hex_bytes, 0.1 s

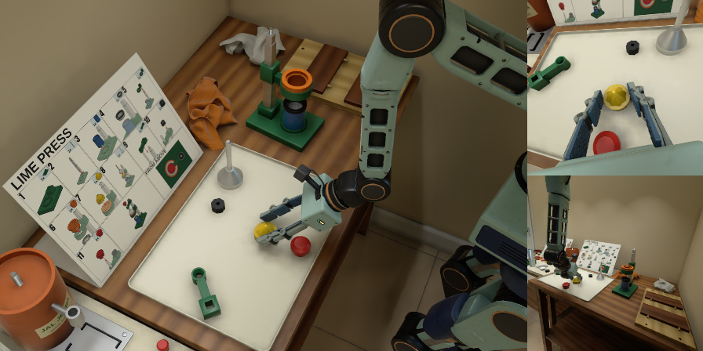R 21 1060 696, -70 71 7, 10 0 99, 50. Base. Camera 1100, 1 78 62, 100 -1 0

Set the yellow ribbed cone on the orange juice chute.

8188017DF800800800AE4800800800
